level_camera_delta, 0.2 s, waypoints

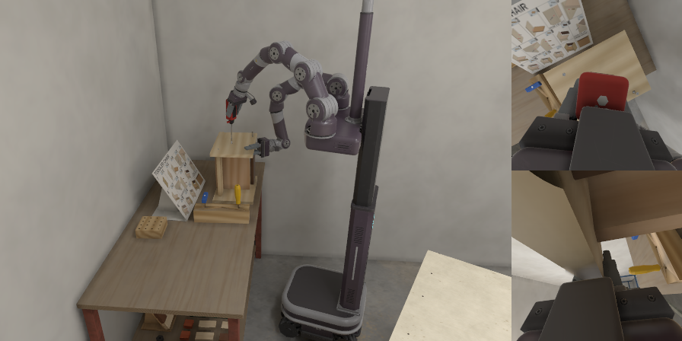R -46 861 1921, -87 0 -49, 0 100 0, 22. L -122 679 1994, -32 91 27, 67 2 74, 46. Base. Camera 1908, 0 45 89, 100 0 0

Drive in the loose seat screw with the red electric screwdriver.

R501498500501500500478 L501502499499500499490 B500500500
